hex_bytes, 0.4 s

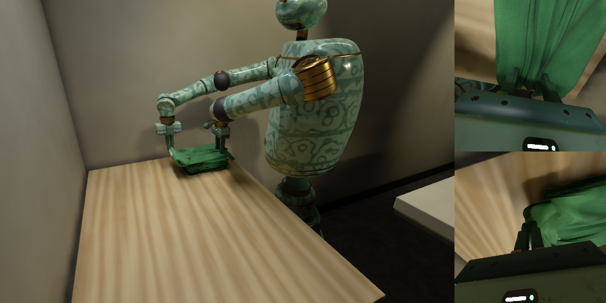R -272 452 1075, 1 100 -5, 91 1 42, 6. L -37 480 1119, -6 100 -3, -43 0 90, 45. Base. Camera 560, 0 40 92, 100 0 0

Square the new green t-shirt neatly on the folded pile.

800800800800800800F638087FE773800800800980800800800
